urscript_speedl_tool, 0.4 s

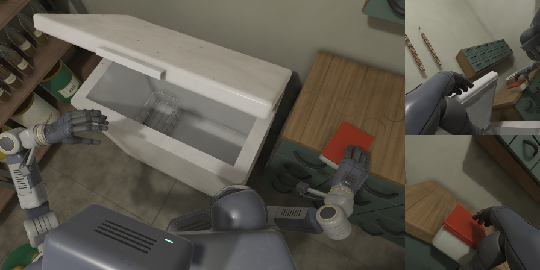R 380 818 231, 30 83 47, 45 -56 69, 96, tips 15 -12 123, 21 106 124, 4 105 126, -13 107 122, -28 104 102. L -359 651 289, 80 59 11, -57 81 -13, 86, tips 15 4 125, 21 -97 125, 4 -98 125, -12 -98 122, -28 -98 106. Camera 1774, -8 92 39, 100 9 0

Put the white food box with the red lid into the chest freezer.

speedl(in_tool([-0.015, -0.051, -0.006, -0.64, 0.06, -0.08]), a=5) # right
rq_move(0) # right
set_thumb([0.000, 0.000, 0.000]) # right
set_index([0.000, 0.000, 0.000]) # right
set_middle([0.000, 0.000, 0.000]) # right
set_ring([0.000, 0.000, 0.000]) # right
set_little([0.000, 0.000, 0.000]) # right
speedl(in_tool([0.000, 0.000, 0.000, 0.00, 0.00, 0.00]), a=5) # left
rq_move(27) # left
set_thumb([0.000, 0.000, 0.000]) # left
set_index([0.000, 0.000, 0.000]) # left
set_middle([0.000, 0.000, 0.000]) # left
set_ring([0.000, 0.000, 0.000]) # left
set_little([0.000, 0.000, 0.000]) # left
